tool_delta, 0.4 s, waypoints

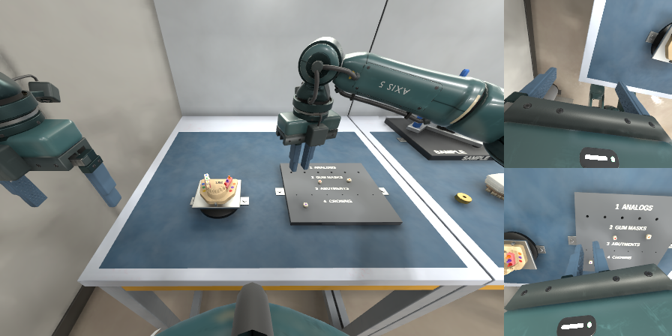R 108 273 340, -1 100 0, 96 1 26, 18. L -276 225 197, 0 100 0, 100 0 0, 110. Base. Head 0 40. Camera 348, 0 64 77, 100 0 0

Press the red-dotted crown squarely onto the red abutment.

R493556522499500502500 L500500501500500500500 B500500500 E501500
